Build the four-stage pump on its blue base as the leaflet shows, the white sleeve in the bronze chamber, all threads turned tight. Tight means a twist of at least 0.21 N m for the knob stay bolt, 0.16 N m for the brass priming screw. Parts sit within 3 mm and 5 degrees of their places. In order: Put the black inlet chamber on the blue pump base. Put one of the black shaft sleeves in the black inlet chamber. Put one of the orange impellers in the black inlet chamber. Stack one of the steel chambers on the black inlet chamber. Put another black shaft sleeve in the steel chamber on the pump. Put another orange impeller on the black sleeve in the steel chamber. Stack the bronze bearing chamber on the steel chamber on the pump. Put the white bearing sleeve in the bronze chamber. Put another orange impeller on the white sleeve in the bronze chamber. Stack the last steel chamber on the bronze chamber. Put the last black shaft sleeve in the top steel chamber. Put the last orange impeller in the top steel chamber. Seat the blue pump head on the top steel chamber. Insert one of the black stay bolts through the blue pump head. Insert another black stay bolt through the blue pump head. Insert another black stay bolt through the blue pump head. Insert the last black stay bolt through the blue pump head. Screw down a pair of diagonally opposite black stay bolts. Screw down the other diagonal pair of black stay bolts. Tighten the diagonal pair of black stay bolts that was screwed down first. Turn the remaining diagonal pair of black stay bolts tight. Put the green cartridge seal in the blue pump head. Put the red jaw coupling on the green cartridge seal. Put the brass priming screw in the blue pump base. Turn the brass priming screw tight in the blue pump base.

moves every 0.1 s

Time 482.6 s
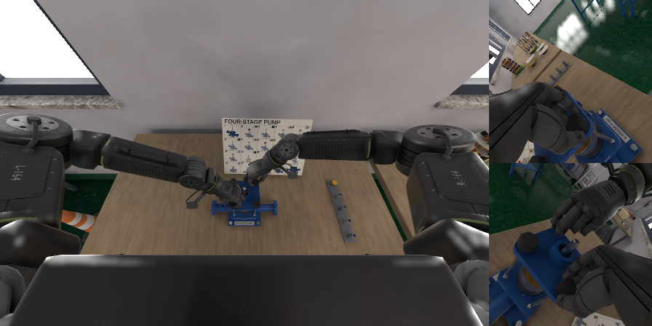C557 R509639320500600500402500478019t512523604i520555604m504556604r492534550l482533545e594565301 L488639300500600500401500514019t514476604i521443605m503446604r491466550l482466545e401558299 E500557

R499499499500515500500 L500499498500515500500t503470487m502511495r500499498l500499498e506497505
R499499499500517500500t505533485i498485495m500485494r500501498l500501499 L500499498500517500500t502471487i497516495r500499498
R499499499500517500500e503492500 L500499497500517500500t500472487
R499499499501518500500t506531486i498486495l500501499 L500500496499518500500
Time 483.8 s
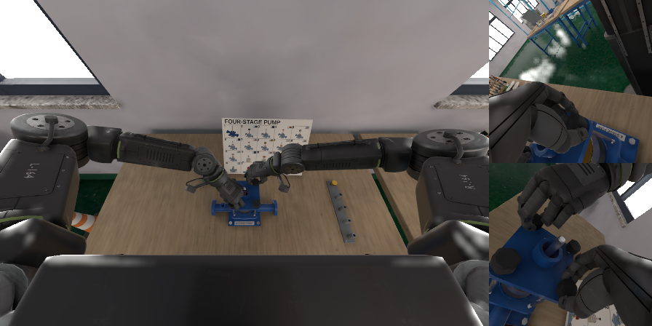C557 R509639320500600500403500524019t509523604i521554604m506557605r492536547l481535543e598565298 L488639300501600500417500555019t519475604i520443605m503445604r492464547l481464543e406560302 E500557

Rt511528488
Lt491472487
R500499499500503500500 L500500498500504500500
R500499500500507500500t511529488i497488496 L499500498500509500500t490472487
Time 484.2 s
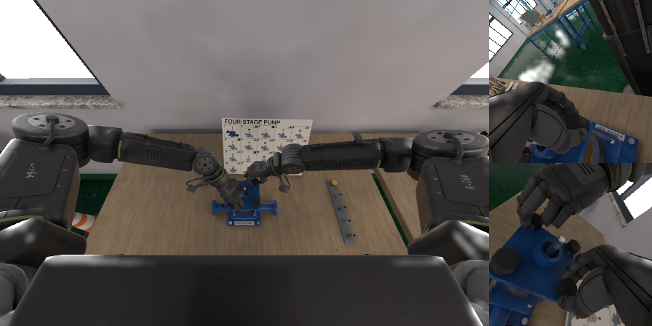C557 R509639320500600500403500525019t509523604i521554604m505557605r492536547l481535543e598565298 L488639300500600500418500557019t518475604i520443605m504445605r492464547l481464543e406560302 E500557

R500499499500511500500 L499500498500513500500
R500499500500513500500 L500499499500516501500t489472487i498515495
R500499500500514500500t512529487m499485493 L500500500500517501500e513501507
R500499500501514500500 L501499501500517500500t489473488
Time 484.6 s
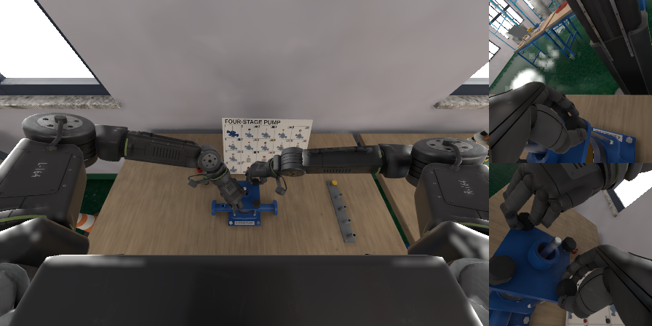C557 R509639321500600500407500538019t510524604i520555604m505557605r492536547l481535543e599569297 L488639300500600500429500570019t516475604i520444605m504444605r492464547l481464543e409561303 E500557

R500499499501514500500 L501499500500518500500
R500499499501514500500t513530487i497487495 L501500499500517500500
R500499499500511500500 L500500499500515500500
R500499499500508500500 Lt489473487i498513495
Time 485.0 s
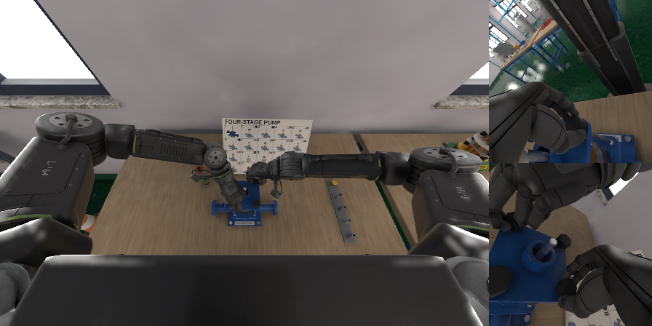C557 R510639321500600500413500550019t510524604i521555605m504556604r492536547l481535543e600573294 L488639300500600500442500581019t516476604i520444605m505444605r492464547l481464543e412562305 E500557

Rt513530486i497486495
Lt490472487m500515494
R500499499500501500500t514531486i497485495 L501499500501501500500t490470485i499514495m500516493
Lt491469484i499515495m500517492
hold
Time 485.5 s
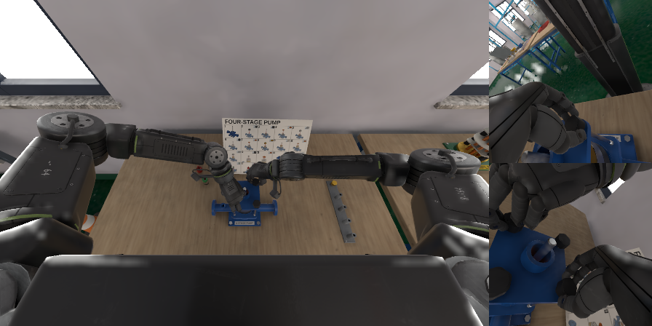C557 R510639321500600500414500552019t510524604i521555605m504556604r492536547l481535543e600574294 L488639299500600500444500583019t515475604i521445604m505443605r492464547l481464543e413562305 E500557

Rt512524491i497488496m501489496 Lt496475490i498511497m500513495
Rt504509498i499496499m500496499 Lt497492497i499503499m500505498
Rt500499500i500501500m500501500 Lt500501500i499499500m500501500
Rt500499500i500502500m499501500 Lt499502500i499498500m500499500
Rt501499500i500502500m500502500 Lt499502500i499498500m500498500
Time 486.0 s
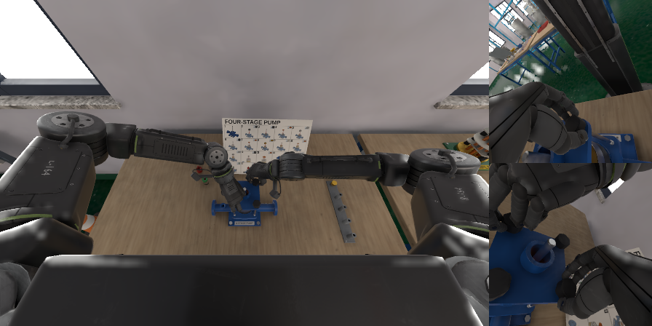C557 R509639321500600500415500552024t509521604i521557605m504558605r492536547l481535543e600574294 L488639300500600500444500583023t517478604i521443605m504442606r492464547l481464543e413562305 E500557

Rt501498500i500502500m500502500 L501500500t499502500i499498500m500498500
Rt501493500i500505500m500506500r500499501l500499501 Lt498506500i500495500m500495500r500501501l500501501
Rt502494500i499507500m501505500l500500502 Lt497507500i500494500m501496500l501502504
Rt502496500i499505500m501503500r500498505l500499503 Lt497505500r500502505l500501503
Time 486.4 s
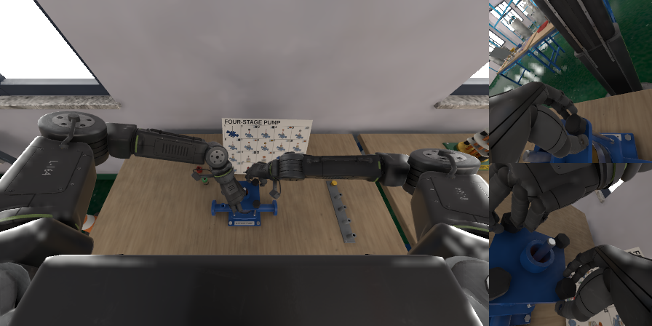C557 R509639321500600500415500552034t511516604i521563605m504564605r492535548l481535544e600574293 L488639300500600500444500583034t514483604i520437605m505437605r492465548l482466545e413562305 E500557

Ri499501500m501500500r500499504l501498505 Li500499501m501500500r500501504l501501505
R499497499t501500500 L500497499l500500503
R499488499r500501503l500500502 L500487499r500500505
R500476499t501498500i500502500m500501500r500501503l500500501 L499476499t500503501i500498500m500497500l500500501
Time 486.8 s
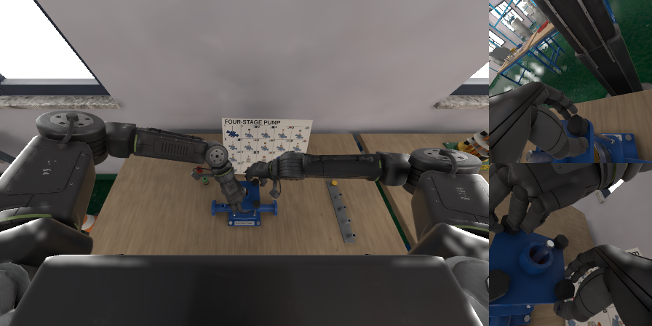C557 R509637321500600500415500552035t512515604i520563605m505563605r492535552l482533548e600573294 L488637300500600500444500583035t513485604i520437606m505438605r492466553l482466548e413562305 E500557

R505466501500502501500l500500501e509479501 L496469500500495500500l500500501e490480499
R511461504500504503500r500500502e515476496 L493470501500490500500r500500501
R523462510501509507500l500500501e525477484 L490477502500484500500
R534464515501514510500r500499501 L487486503500480500500
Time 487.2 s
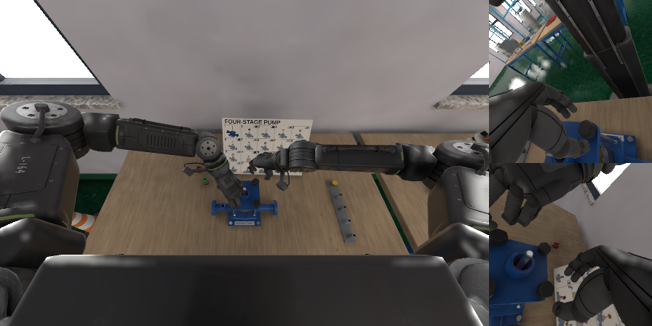C557 R514625323495600501418496557038t513514604i520565605m505564605r492535555l482533549e605566292 L486628300500600501434500576040t513487605i520435606m505434606r492466555l482466549e408555304 E500557

R543465519501518513500 L486493504500477500500l501501501
R546466520501519514500l501500501 L485496505499476500500
R548466521501520514500 L485497505499475500500
R548467521501520514500 L484497505500476500500
